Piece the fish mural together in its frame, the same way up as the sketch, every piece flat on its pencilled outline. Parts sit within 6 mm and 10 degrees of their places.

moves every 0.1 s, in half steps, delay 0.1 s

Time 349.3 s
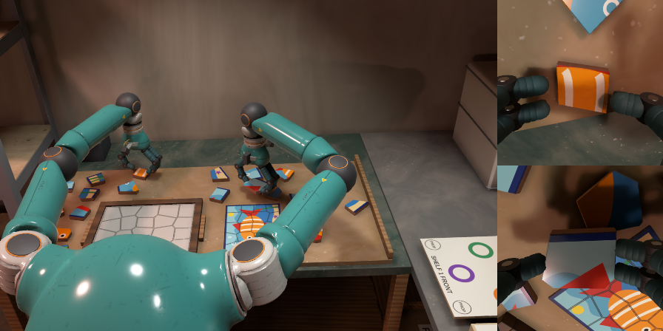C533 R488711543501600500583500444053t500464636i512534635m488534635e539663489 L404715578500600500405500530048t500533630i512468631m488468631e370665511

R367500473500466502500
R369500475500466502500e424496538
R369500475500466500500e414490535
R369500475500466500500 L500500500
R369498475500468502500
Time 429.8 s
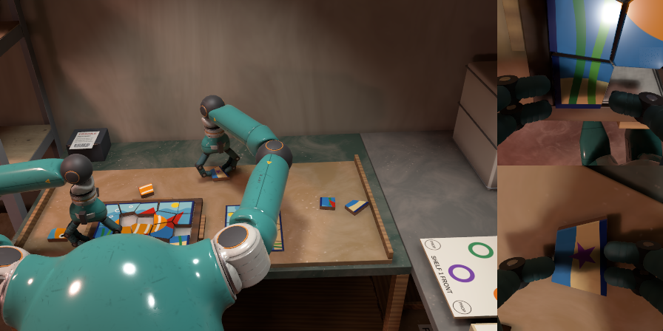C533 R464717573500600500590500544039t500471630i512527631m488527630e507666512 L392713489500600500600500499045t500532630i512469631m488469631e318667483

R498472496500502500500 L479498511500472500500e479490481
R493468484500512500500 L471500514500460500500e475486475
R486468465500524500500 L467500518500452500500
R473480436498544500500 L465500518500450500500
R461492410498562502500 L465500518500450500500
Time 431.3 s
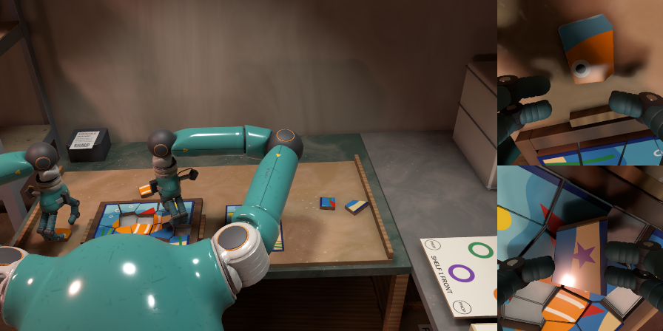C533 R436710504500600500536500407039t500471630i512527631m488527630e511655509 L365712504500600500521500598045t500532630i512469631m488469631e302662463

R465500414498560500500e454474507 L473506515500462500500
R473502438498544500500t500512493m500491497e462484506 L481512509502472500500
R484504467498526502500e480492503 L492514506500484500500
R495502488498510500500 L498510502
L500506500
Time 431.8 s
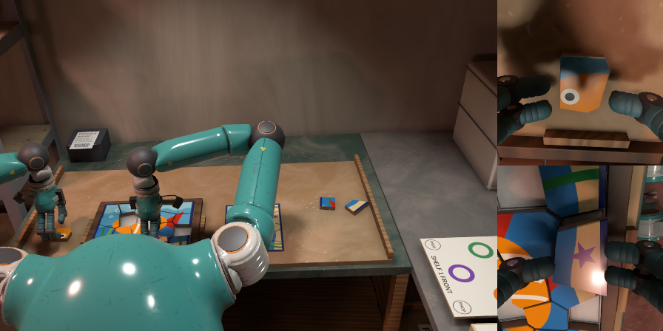C533 R430711489500600500501500400039t500471630i512527631m488527631e502651510 L361715506500600499499501600045t500532630i512469631m488469631e300662461

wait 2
L500500500
R500500502 L500502502
R500504502500504502500 L498508502500502500500
R502510502500506502500 L496514504500504500500
R502514502 L498514502500504500500
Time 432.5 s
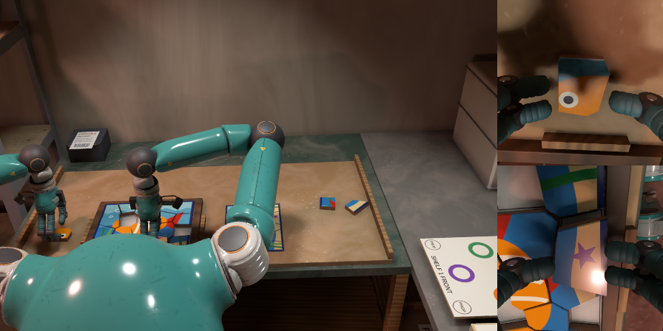C533 R430711490500600500499500400039t500471630i512527631m488527631e503652510 L360717506500600500500500600045t500532630i512469631m488469631e300663461

R500514502 L500512500t500498500i500504500m500504500
R500512500 L500506500t500497500i500505500m500505500
R500510498 Lt500496500i500505500m500505500
R500508500 Lt500494500i500505500m500505500
R500504500t500509496i500493498m500493498 Li500505500m500505500
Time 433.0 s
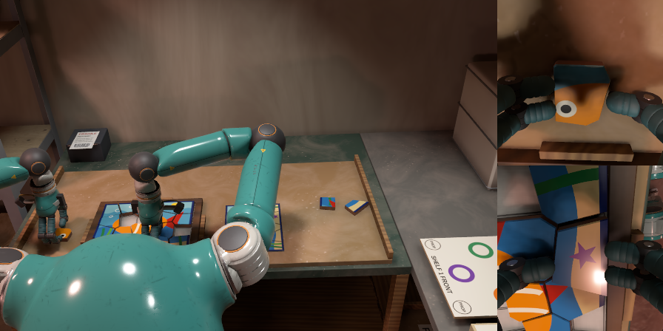C533 R430715490500600500499500400039t500471630i512527631m488527631e503654511 L360719507500600500501500600037t500528630i512474631m488474631e300664461

R500502500t500503499i500498500m500498500 Lt500501499i500501499m500501499
Rt500499500i500501500m500501500 Lt500497497i500504498m500504498
Rt500497500i500502500m500502500 Lt500492495i500506497m500506497
Ri500503500m500503500 Lt500489495i500508497m500508497
Rm500502500
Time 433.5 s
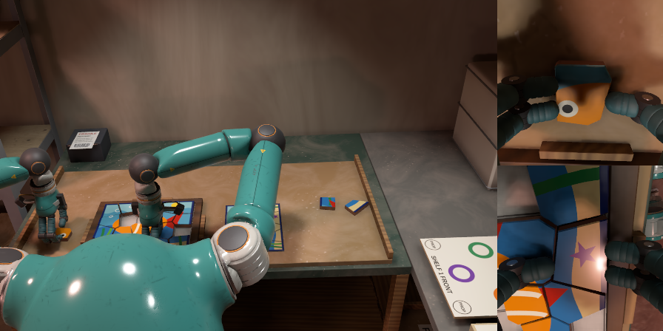C533 R430715490500600500499500400042t500470630i512528631m488529631e503654511 L360719507500600500501500600036t500528630i512475630m488475630e300664461

Lt500488495i500509497m500509497
Ri500501500
Ri500500499
R500498500t500501500
R500496500t500501500 L500498500
R500492500
R500490500t500499500i500501500m500501500 L500494500
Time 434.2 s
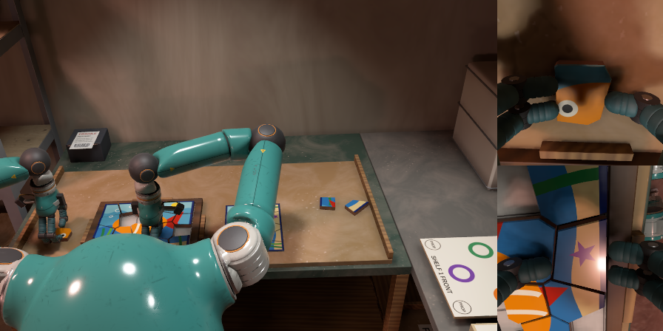C533 R430715490500600500499500400044t500469630i512529631m488530631e503653511 L360718507500600500501500600036t500528630i512475631m488475631e300663461

R504490502500498498500 L500492500
R514492507500490498500 L500488500
R541494518500468500500 L500480500
R573498528502444500500 L502472500500502500500
R596500537502428500500e604550474 L510470503500506500500
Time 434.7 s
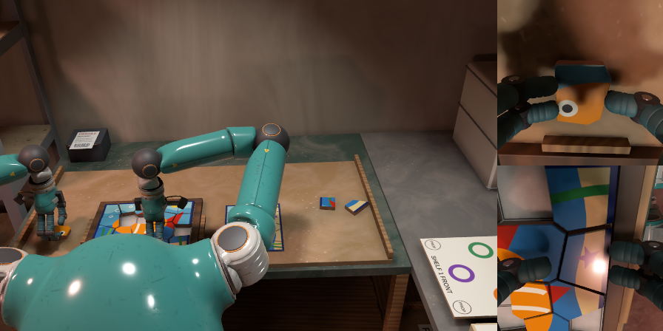C533 R437712493500600500516500401045t500468630i512530631m488531631e513654508 L360715507500600500501500600036t500528630i512475631m488475631e300662461

R606502542502420500500e610562460 L516472503500512500500
R608502542502418498500 L526482505500524500500e515494523
R606500542502416496500 L538492508500534500500e524496535
R604500540502418498500 L545500510500538500500
R602500540502420498500 L549502511500542500500
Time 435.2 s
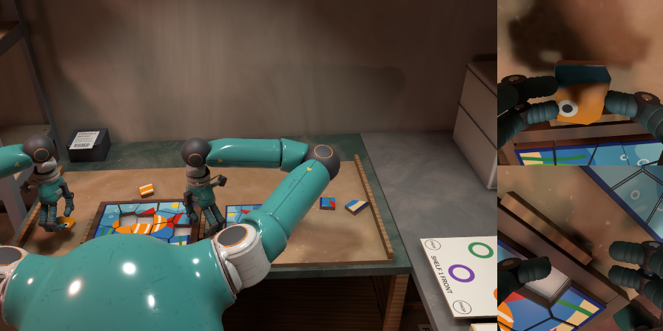C533 R465713504500600500580500440045t500468630i512530631m488531631e542663492 L367710508500600500522500597036t500528630i512475631m488475631e305662468

R600500537502420498500 L549500511500542500500
R600500536502420498500 L547500511500542500500
R602500538502420498500 L547500511502542500500
R602500538502420496500 L550500509502542500500
R600500536502422496500 L550500509500542498500
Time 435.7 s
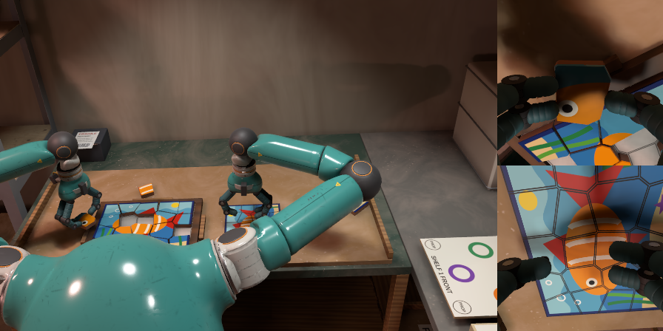C533 R494713514500600500599500510045t500468630i512530631m488531631e557659472 L381710511500600500559500580036t500528630i512475631m488475631e315664480

R598500535502422498500 L547500511500542498500
R602498536502420498500 L547498511500542500500
R606498536502418498500 L549498511500542500500
R606500534500418496500 L551500511500544500500
R608500534500416496500 L551502511500544500500e543500528
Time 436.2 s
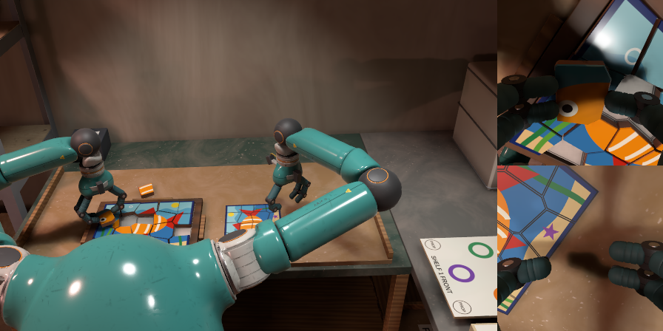C533 R522712524499600500566501575045t500468630i512530631m488531631e561655460 L394710514500600500587500550036t500528630i512475631m488475631e326667490

R602502534500418498500 L549500511500542498500
R587510527502432498500 L540500508500536498500
R565516522502448498500 L530500506500526500500
R535516512500472498500 L516500503502514500500
R510514505500490498500 L506500502
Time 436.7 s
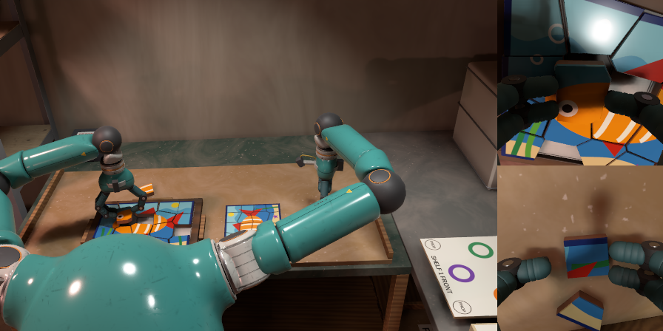C533 R545715532499600500510500599045t500468630i512530631m488531631e562655459 L405710516500600500598500519036t500528630i512475631m488475631e335667495

R500508500
hold
hold
R500508498500498500500 L500504500500502500500
R500514498 L500508500500504500500
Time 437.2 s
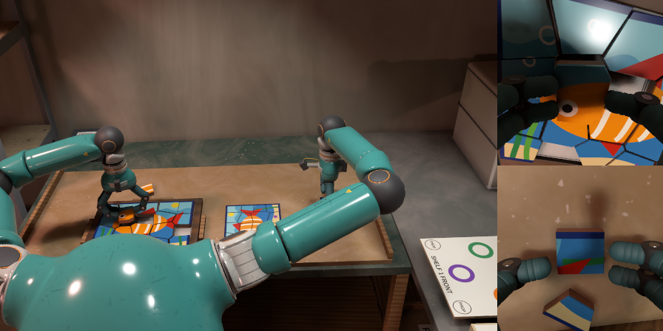C533 R546716532500600500508500600045t500468630i512530631m488531631e562655459 L406710516500600500598500518036t500528630i512475631m488475631e335667495

R500514498 L500512500500504500500
R500512500t500506500i500496500m500495500 L500514500
Rt500507500i500495500 L500514500
Ri500495500m500494500 L500512500
Rt500499500i500498500m500499500 L500508500
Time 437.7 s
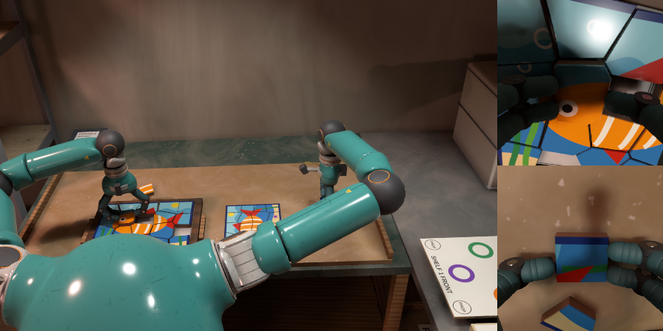C533 R546719532500600500508500600038t500473630i512527631m488528631e562655459 L406713516500600500599500516036t500528630i512475631m488475631e334669494

Rt500502498i500497499m500497498 L500506500t500491496i500507498m500507498
Rt500505497i500496498m500495497 Lt500497499i500502499m500502499
Rt500504498i500497499m500496498 Lt500501500i500499500m500499500
Rt500506498i500496499m500496499 Lt500502500i500498500m500498500
Rm500495499 Lt500503500i500497500m500497500
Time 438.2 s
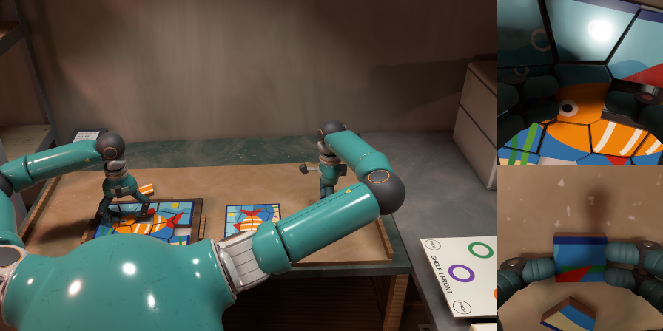C533 R546719532500600500508500600037t500472630i512526630m488526630e562655459 L406715516500600500599500516036t500528630i512475631m488475631e334669494

Ri500495499 Lt500502500m500497500
Rt500507497m500494498 Lt500500499
Lt500499500i500499500
Rt500509496i500494498m500493498
L500498500
R500498500t500510496i500493498m500492498
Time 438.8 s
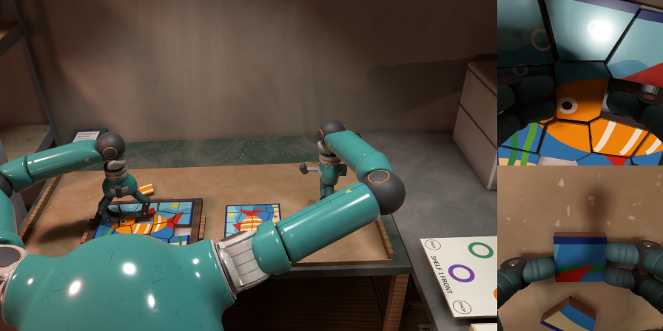C533 R546719532500600500508500600037t500472630i512526631m488526631e562655459 L406714516500600500599500516041t500530630i512472631m488472631e334669494

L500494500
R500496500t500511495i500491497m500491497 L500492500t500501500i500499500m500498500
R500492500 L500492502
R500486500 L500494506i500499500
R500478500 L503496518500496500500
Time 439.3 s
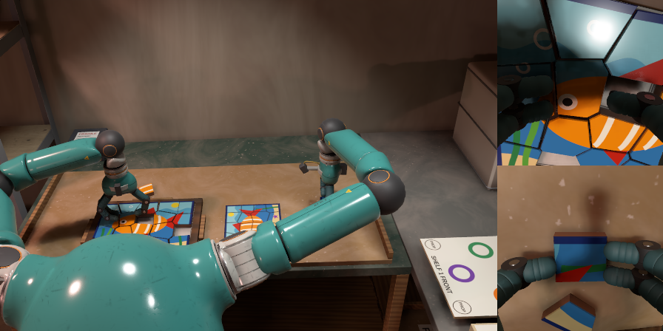C533 R546718532500600500508500600037t500472630i512526631m488526631e562655459 L406713517500600500599500516042t500530630i512471631m488470631e334668495

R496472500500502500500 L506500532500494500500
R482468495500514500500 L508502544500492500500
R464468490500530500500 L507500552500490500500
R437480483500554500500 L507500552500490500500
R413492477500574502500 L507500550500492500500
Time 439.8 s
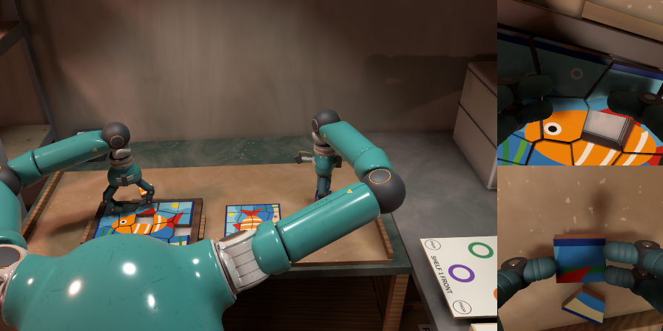C533 R537710530500600500531500595027t500478628i512522629m488522630e562654459 L408713529500600500597500524043t500530630i512471631m488470631e340668497

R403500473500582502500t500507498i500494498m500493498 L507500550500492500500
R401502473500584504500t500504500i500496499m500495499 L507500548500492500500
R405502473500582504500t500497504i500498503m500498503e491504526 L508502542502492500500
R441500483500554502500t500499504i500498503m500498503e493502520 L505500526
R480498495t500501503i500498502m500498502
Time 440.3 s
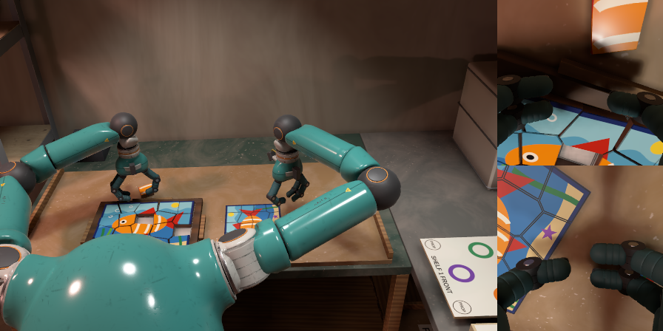C533 R514710523501600501584499554016t500482629i512516630m488515630e560656464 L409713541500600500595500531043t500531630i512471631m488470631e347668500

Rt500504501i500496501m500496501 L500500500
Rt500505500i500495500m500495500
R500500500500500500500t500497500i500503500m500504500 L500500500
Rt500487500i500513500m500513500
R500498500t500482500i500518500m500519500
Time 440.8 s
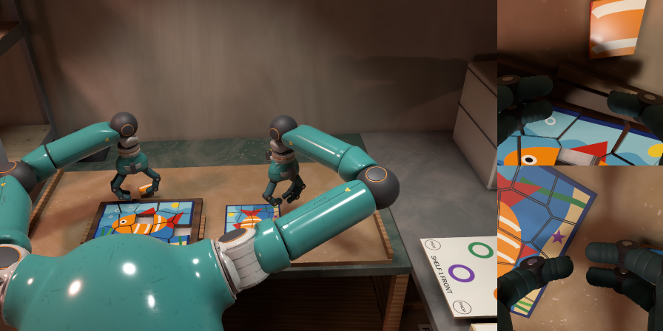C533 R514710523500600500585499553018t500481630i512516631m488516631e560656464 L409713541500600500595500530043t500530630i512471631m488470631e347668500

hold
R500498500i500508500
hold
hold
hold
R502500500500504500500 L500500502
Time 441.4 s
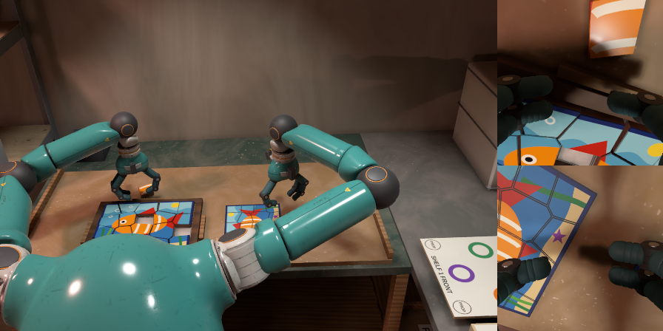C533 R514710523500600500585499553046t500468629i512530631m488531631e560656464 L409713541500600500595500530043t500531630i512471631m488470631e347668500

R504500502498508502500 L502500506
R508500502498520502500 L503500514500498500500
R514500503500534500500 L503500524500496500500
R522500503500552500500 L504500534500496500500
R528500504500566500500 L506500540500496500500
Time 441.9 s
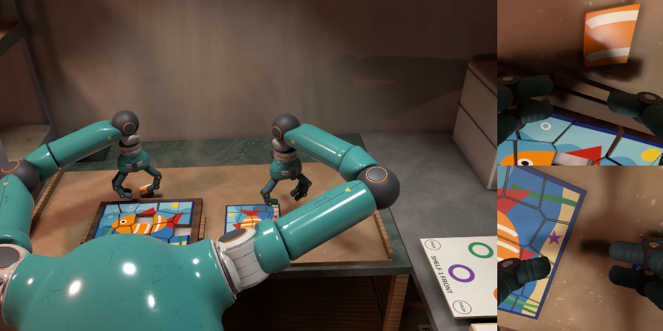C533 R516709523500600500594500534046t500468629i512530631m488531631e560655463 L410712545500600500595500532043t500530630i512471631m488470631e351668501

R530500506500572500500 L506500542500496500500
R530500506500574502500 L506502538500496500500
R532500506500578502500 L504506528502496500500
R532500506500578500500 L503510516
R530500506500576500500 L500512508500498500500
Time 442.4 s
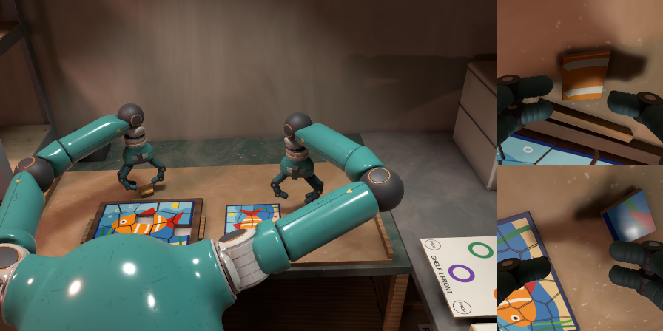C533 R525710525500600500593500464046t500468629i512530631m488531631e561654459 L411713554500600500593500535043t500531630i512471631m488470631e358667502

R532498506500578500500 L500512502
R532500506500578502500 L500508500
R530500506502576502500 L500502500
R526500505500568500500
R524504503500558500500
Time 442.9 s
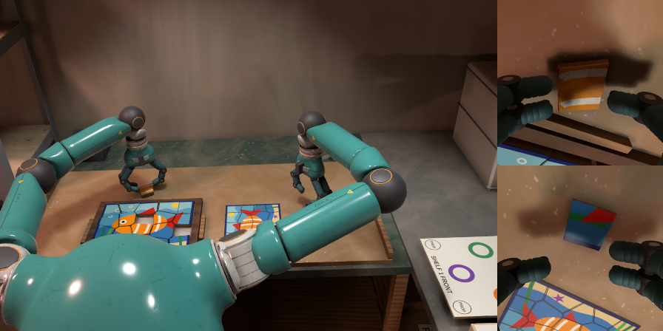C533 R533709526500600500545500411046t500468629i512530631m488531631e562653457 L412715555500600500593500536043t500531630i512471631m488470631e359668502

R518518503500540500500
R512528503500524500500
R504530502500512500500
R500524500
R500514498
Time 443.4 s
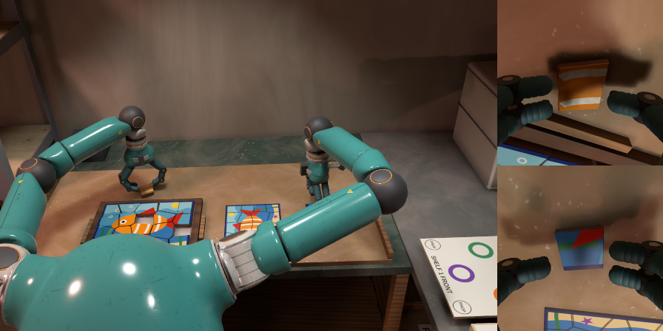C533 R536715527500600500518500402046t500468629i512530631m488531631e562653457 L412715555500600500593500536043t500531630i512471631m488470631e359668502

R500504500500500500500
R500500500
hold
hold
R500508500
R500514500
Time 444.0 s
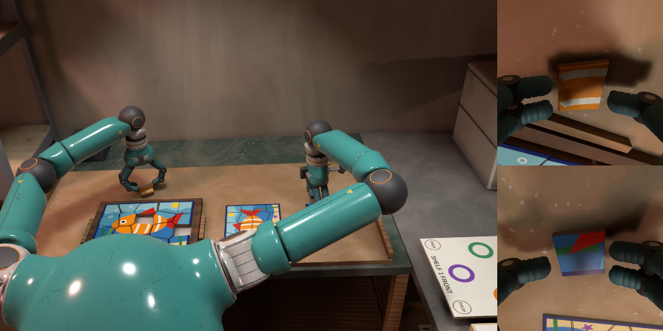C533 R536717527500600500518500402046t500468629i512530631m488531631e562653457 L411715555500600500593500536043t500531630i512471631m488470631e359668502

R500514500
R500512500t500502500i500496500m500496500
Rt500503500i500495500m500495500
Rt500505500i500495500m500495500
Rt500506500i500495500m500495500
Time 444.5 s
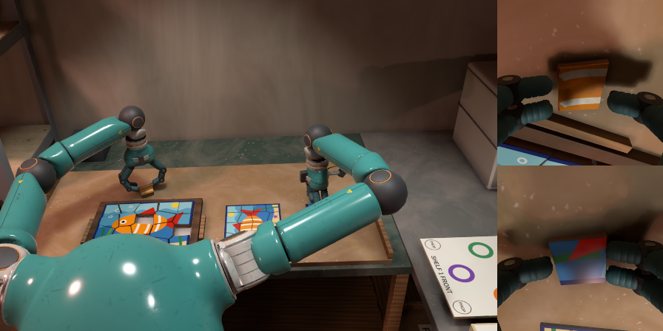C533 R536719527500600500518500402039t500471629i512526631m488527631e562654457 L412715555500600500593500536043t500531630i512471631m488470631e359668502

Rt500501500i500498500m500495500
Rt500503499i500497499m500497499
Rt500507496i500494497m500494497
Rt500511495i500491496m500492496
Ri500492497
Rt500512495i500491497m500491497
R500498500
hold
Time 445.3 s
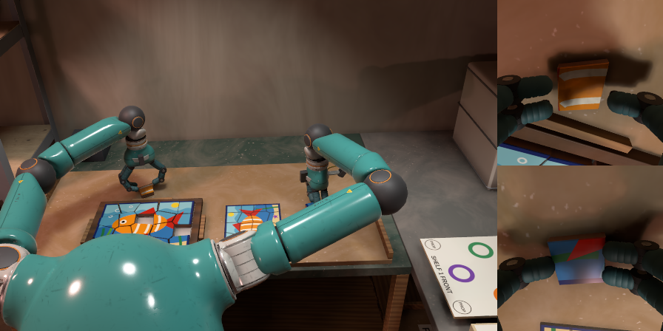C533 R536719527500600500518500402037t500471630i512525631m488525631e562654457 L412715555500600500593500536043t500531630i512471631m488470631e359668502

R500496502
R500492500
R500486500
R500478500
R498472500500498500500
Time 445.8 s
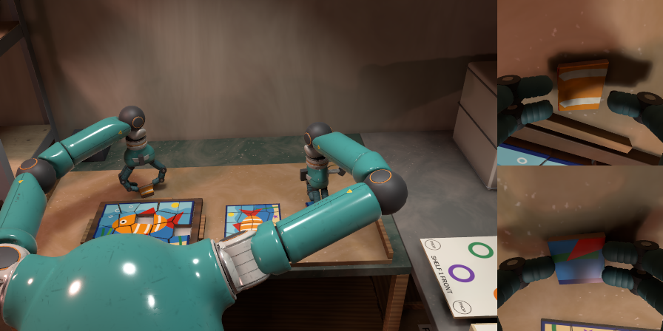C533 R536717527500600500518500402037t500471630i512525631m488525631e562653457 L412715555500600500593500536043t500531630i512471631m488470631e359668502

R494468498500494500500
R486468497500488500500
R468480492500472500500
R451494487500456500500
R435498484500442498500
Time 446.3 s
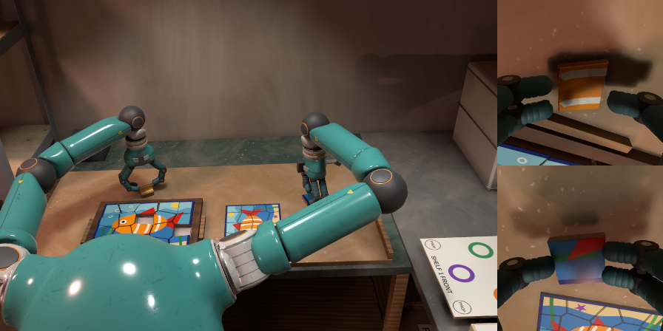C533 R531710525500600500534500406037t500471630i512525631m488525631e562653457 L412715555500600500593500536043t500531630i512471631m488470631e359668502

R423500482500430498500
R419502480500424500500
R415500479500422500500e490508532
R415500479500424500500
R415500479500422500500
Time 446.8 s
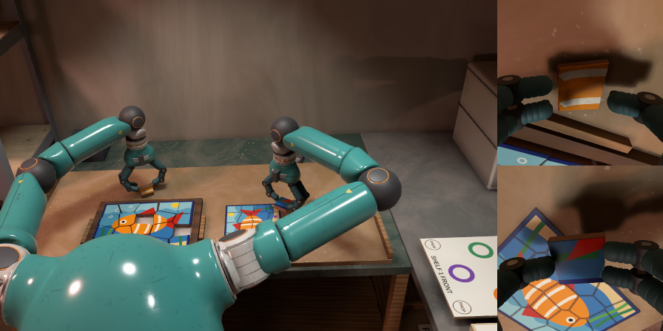C533 R509710520500600501586500450037t500471630i512525631m488525631e559656466 L412715555500600500593500536043t500531630i512471631m488470631e359668502

R417500477498422500500
R415500477498422500500
R415500479500424500500
R415500479500424500500
R415500479500424500500
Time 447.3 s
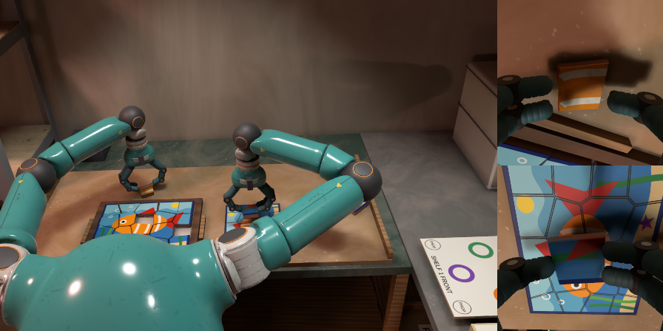C533 R486710514500600500597500522037t500471630i512525631m488525631e551663483 L412715555500600500593500536043t500531630i512471631m488470631e359668502

R415500479500424500500e446516565
R415500479500424500500
R417500477500424500500
R417502477500424502500
R419500480500424502500
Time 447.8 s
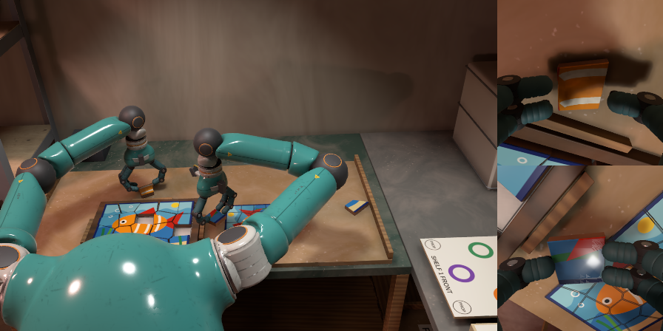C533 R463710508500600500556500583037t500471630i512525631m488525631e533668500 L412715555500600500593500536043t500531630i512471631m488470631e359668502

R425500482500432500500e430494542
R437500485500442500500e438482531
R455500488500458502500t500513493e457492520
R472500492500474502500e475498511
R488502497500488500500
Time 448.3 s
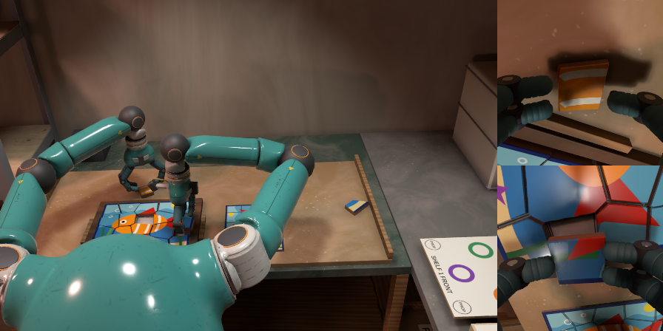C533 R446710503500600500505500600037t500471630i512525631m488525631e518667508 L411715555500600500593500536043t500531630i512471631m488470631e359668502

hold
R500504500
hold
hold
hold
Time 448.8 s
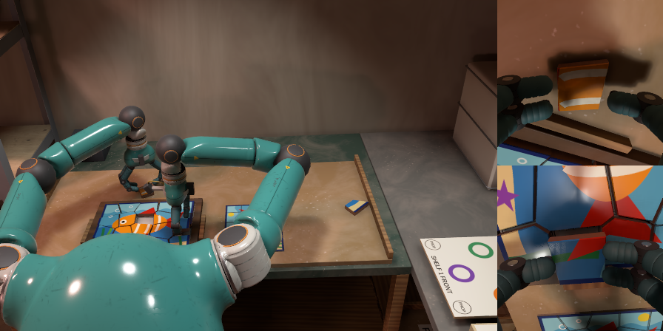C533 R445711503500600500502500600037t500471630i512525631m488526631e518667508 L412715555500600500593500536043t500531630i512471631m488470631e359668502

R500504498 L500506502
R500508498 L502514502500502500500
R500512498 L502516500
R500514498 L500512500t500495500i500504500m500504500
R500512500 L500506500t500494500i500505500m500505500
R498510500 Li500505500m500505500
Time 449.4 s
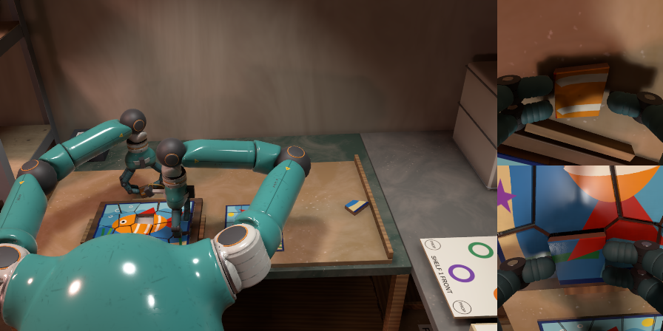C533 R445714503500600499502500600037t500471630i512525631m488526631e518669508 L412718555500600500594500535039t500528630i512473631m488472631e359670502

R500508500 Lt500497500i500505500m500505500
R500506500t500509496i500493498m500493498 Lt500500499i500502499m500502499
Rt500503498i500498499m500498499 L500502500t500496497i500505498m500504498
Rt500499500i500501500m500501500 Lt500492495i500507497m500507497
Rt500497500i500502500m500502500 Lt500490495i500508497m500507497
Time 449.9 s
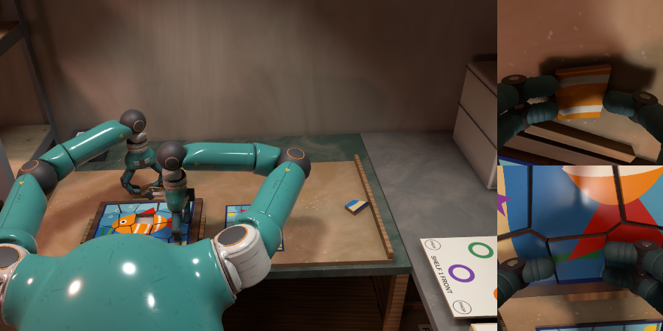C533 R445715503500600500502500600037t500471630i512526631m488525631e518670508 L412718555500600500594500535035t500527630i512475631m488475630e359670502

Ri500503500m500503500 Lt500489495i500509497m500509497
hold
Rm500502500
hold
hold
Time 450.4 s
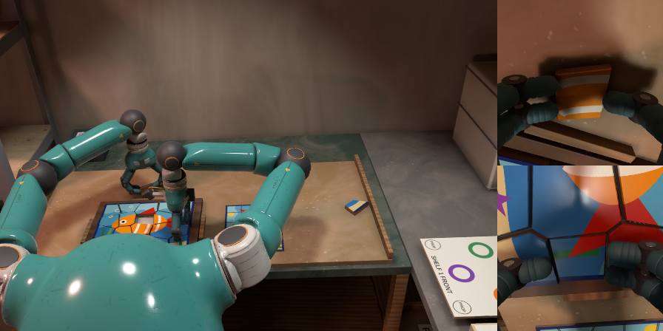C533 R445715503500600500502500600043t500469630i512528631m488528631e518670508 L412718555500600500594500535034t500527630i512475631m488475631e359670502

L500500500
R500496500
R500486500 L500498500
R500476500t500497500i500504500m500504500 L500494500
R502472500t500494506i500512511m500512511 L500490500
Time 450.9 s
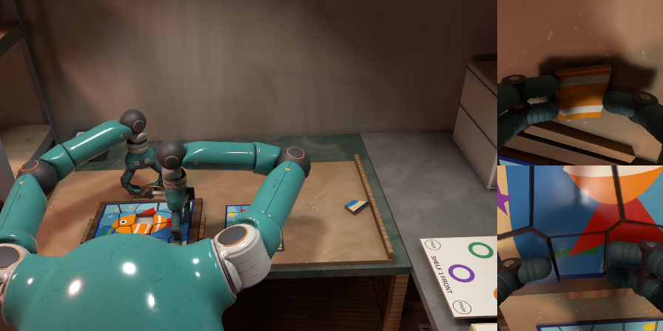C533 R445713503500600500502500600043t500468630i512529631m488529631e518668508 L412718555500600500594500535034t500527630i512475631m488475631e359669502

R504472500500504500500t500490513i500511513m500511513 L500488500
R510482503500514500500t500491513 L500482500
R520494505500528500500i500504505m500504505 L500474500
R534500508500544500500 L500468500500502500500
R545502510500560500500 L502472496500508500500
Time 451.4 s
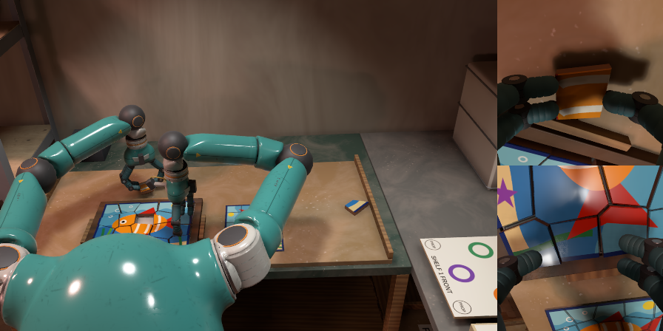C533 R448708504500600500518500598068t500457645i512542645m488542644e522666506 L412713555500600500594500535034t500527630i512475631m488475631e359666502

R553500511500570500500e552486469 L503484488500516500500
R557500513500576500500t500499499e556482463 L503494482500524500500
R557500513498578500500t500499500e556488461 L503498476500534500500
R557500513498578502500e552486457 L506500472500540500500
R557500513500578500500 L506500472500542500500
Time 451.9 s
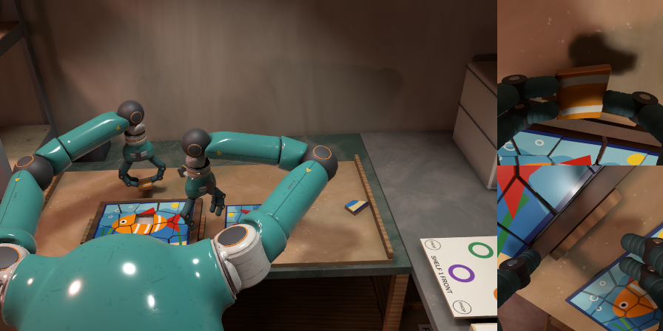C533 R463709507500600500577500564070t500456644i512543645m488543645e538662496 L413710551500600500599500513034t500527630i512475631m488475631e356666502

R559500513500578500500 L506500470500544500500
R559500513500578500500 L504500470500544500500
R557500513500578500500 L504500470500542500500
R557500513498578500500 L506500470500542500500
R557500513498578500500 L506500470498544500500
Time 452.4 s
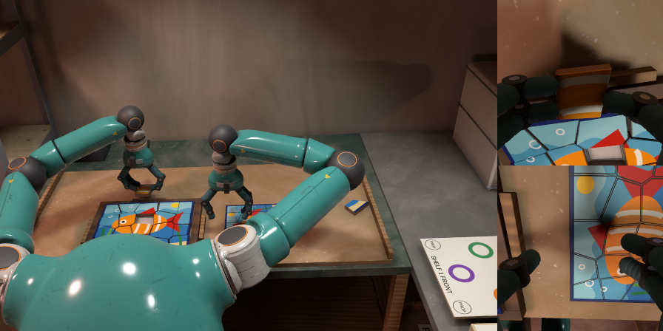C533 R479709511500600500600500493071t500456644i512543645m488543645e550659483 L414710542500600500596500472034t500527630i512475631m488475631e352667501

R557500513500578500500 L506500470498544500500
R559500513500578500500 L506500470500542498500
R559498513500578500500 L504500470500544498500
R557500513500578500500 L504498470500544500500
R557500513500578500500 L506498470500542500500e488484495
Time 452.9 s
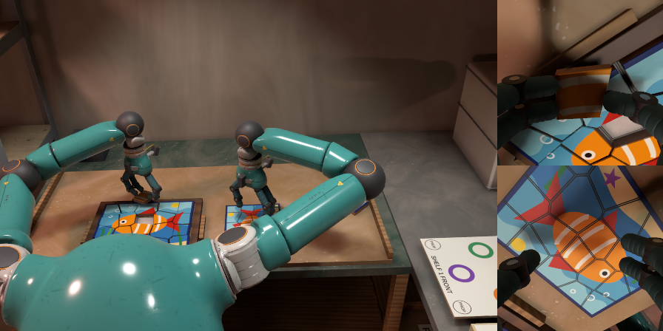C533 R495708514500600500568500427071t500456644i512543645m488543645e557657471 L415710534500600500576500435034t500527630i512475631m488475631e349667500

R559500513500578500500 L506500470500542500500e490478495
R559500513500578502500 L506500470500544500500e490486495
R557500513500578502500 L506500470498544500500e494498498
R557500513500578500500 L504500470498542500500
R557500513500578500500 L504500472500542500500
